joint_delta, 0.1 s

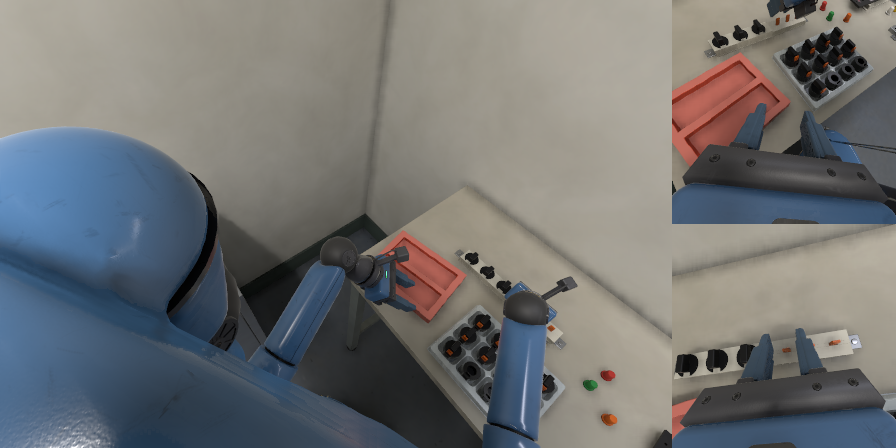R joints -16 13 83 -25 -59 -143, 651 -140 840, 67 -19 -72, -27 -96 0, 33. L joints 7 -12 120 42 -84 120, 439 108 897, 39 -62 -68, -85 -53 0, 49. Torso joints 686. Base. Camera 88 46 1603, 47 37 -80, 62 -78 0

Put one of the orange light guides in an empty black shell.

R499501476493520513487 B500500500
